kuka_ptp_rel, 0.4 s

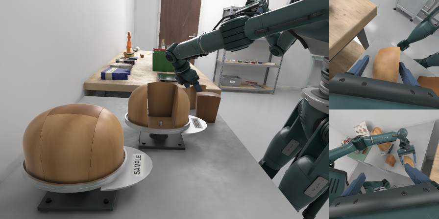R joints -1 56 32 143 -68 82 6, 299 -202 373, 30 77 -56, 77 -54 -34, 110. L joints 68 -8 -90 36 -69 78 -101, 452 -111 71, -44 -40 -81, -67 74 0, 81. Torso joints 467. Base. Camera 366 857 326, 21 -92 -34, -97 -25 7

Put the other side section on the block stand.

L: PTP_REL {A1 -0.03, A2 -0.08, A3 0.00, A4 -0.11, A5 0.00, A6 0.03, A7 -0.09}
L: GRIP(37.9)
